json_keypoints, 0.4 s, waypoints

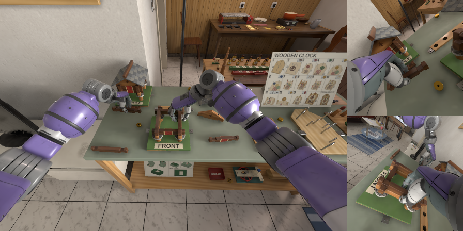R 535 -27 101, -4 3 -100, 6 100 2, 25, tips 15 27 125, 23 67 125, 7 67 125, -10 40 66. L 622 242 77, 0 0 -100, -99 12 0, 11, tips 15 -35 124, 24 -61 125, 7 -61 125, -10 -42 57. Base. Head 0 48. Camera 149 0 552, 67 0 -74, 0 -100 0
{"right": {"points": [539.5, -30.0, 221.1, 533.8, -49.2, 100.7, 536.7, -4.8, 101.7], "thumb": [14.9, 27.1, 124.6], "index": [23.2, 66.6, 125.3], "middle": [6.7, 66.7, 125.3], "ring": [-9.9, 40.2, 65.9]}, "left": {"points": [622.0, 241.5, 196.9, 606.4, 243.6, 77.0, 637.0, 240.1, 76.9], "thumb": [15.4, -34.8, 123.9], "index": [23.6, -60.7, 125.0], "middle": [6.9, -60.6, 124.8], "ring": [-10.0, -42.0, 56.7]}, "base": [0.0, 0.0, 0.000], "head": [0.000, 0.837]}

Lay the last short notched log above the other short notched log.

{"right": {"points": [539.6, -30.2, 227.3, 533.9, -49.6, 106.9, 536.7, -4.8, 107.9], "thumb": [15.1, 27.2, 124.6], "middle": [6.7, 67.0, 125.2], "ring": [-9.9, 40.2, 65.3]}, "left": {"points": [621.7, 238.0, 201.2, 611.5, 239.5, 81.2, 631.3, 237.1, 81.1], "thumb": [17.0, -52.8, 117.3], "index": [22.6, -51.9, 122.0], "middle": [6.1, -50.8, 120.8], "ring": [-9.9, -42.6, 56.1]}}
